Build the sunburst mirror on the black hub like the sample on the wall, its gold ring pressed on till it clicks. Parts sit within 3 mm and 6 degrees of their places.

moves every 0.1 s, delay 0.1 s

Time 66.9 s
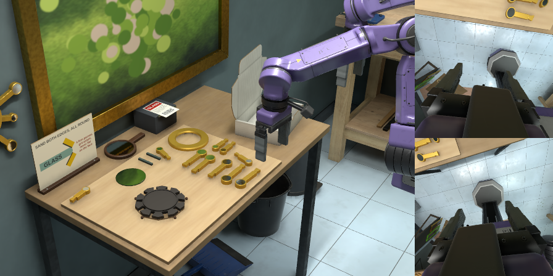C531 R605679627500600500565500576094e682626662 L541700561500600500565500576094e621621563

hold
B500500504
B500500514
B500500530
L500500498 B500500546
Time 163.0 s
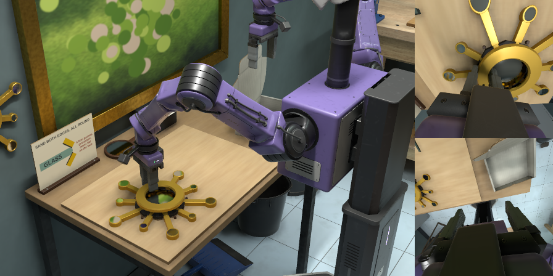C531 R543679661500600500563500578094e621630693 L455749590500600500558500419029e493641538

L499500500
L499502500
L499505500
L499507500
L500507500
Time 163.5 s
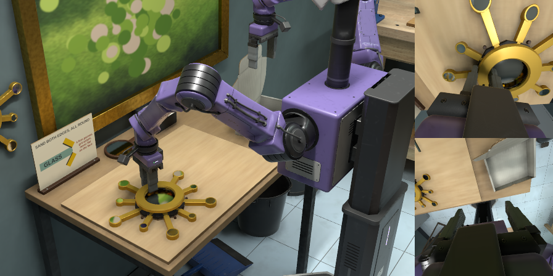C531 R543679661500600500563500578094e621630693 L455751590500600500558500419029e493641539

L500506500
hold
hold
hold
L500501500500499500510
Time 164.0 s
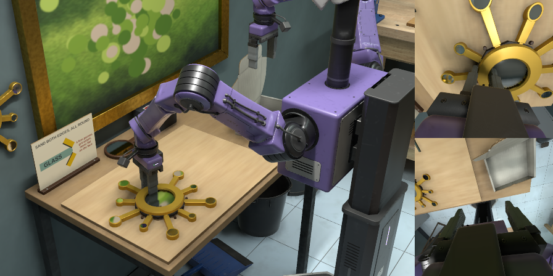C531 R543679661500600500563500578094e621630693 L455752590500600500558500419029e492642539

L500501500500500500509e499502497
hold
L500500500500500500500
hold
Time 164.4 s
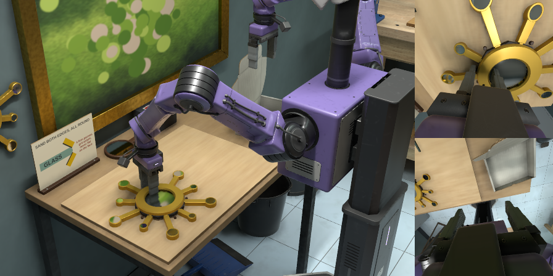C531 R543679661500600500563500578094e621630693 L455752590500600500559500419038e492642539

hold
L500497500
L501493500
L501490499
L503489496
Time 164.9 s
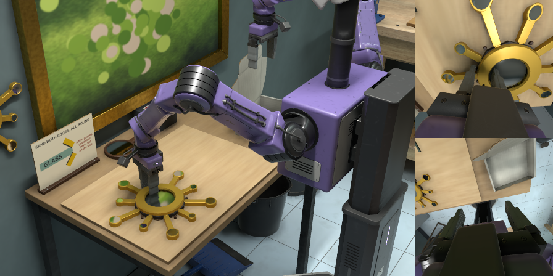C531 R543679661500600500563500578094e621630693 L455751590500600500559500419038e493642538

L509493488
L516496480500500500540
L521499474500500500540
L521499473500500500540
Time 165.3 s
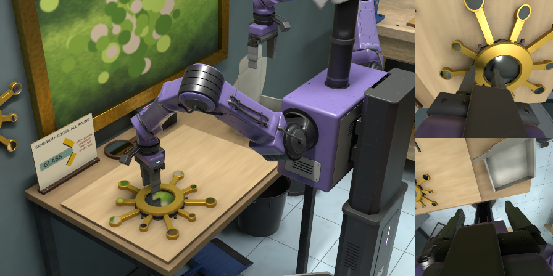C531 R543680661500600500563500578094e621630693 L458748586500600500559500419064e497639533

L515500480500500499516
L509500488
L503501496
L501503498
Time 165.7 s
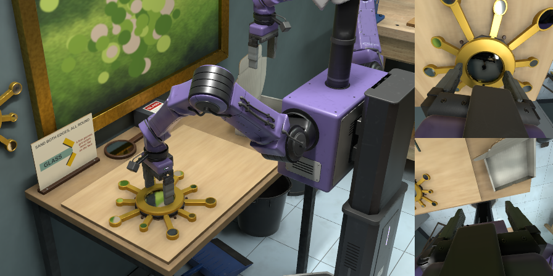C531 R543679661500600500563500578094e621630693 L463748579501600500559500419094e501638528

L500505500
L500508500
L500510500
L500511500
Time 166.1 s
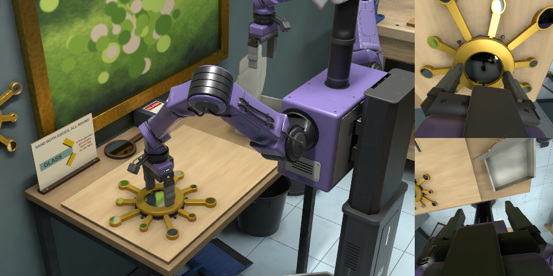C531 R543679661500600500563500578094e621630693 L463750579501600500559500419094e499638529

L500512500
L500513500
hold
hold
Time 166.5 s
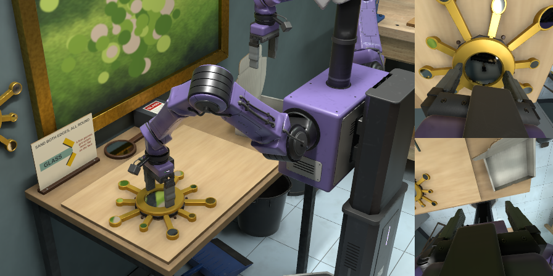C531 R544679661500600500563500578094e621630693 L463750579500600500559500419094e499638530

hold
L500508500
L500502500e500502497
L500488500e508496493
L500472500e519481504
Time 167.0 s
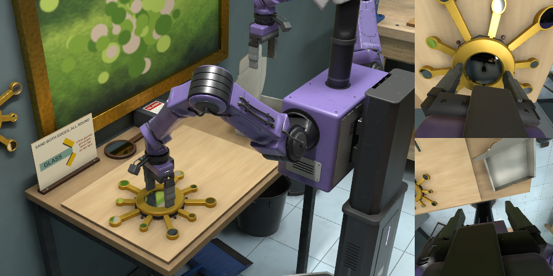C531 R543680661500600500563500578094e621630693 L463750579501600500559500419094e500638528

L503458499e538456539
L507454498e555443574
L508455498499500500500e564450594
L509455498e568468597
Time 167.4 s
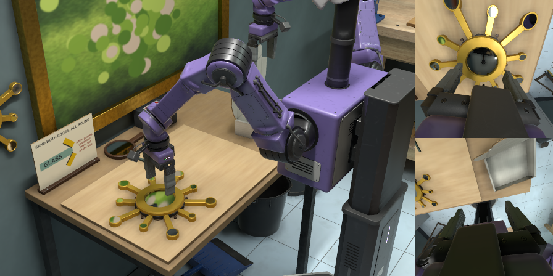C531 R544679661500600500563500578094e621630693 L465735578501600500559499419094e517622548

L514453497e572486597
L517454495501500500500e569501586
L516464497e551508563
L512478499e530509536
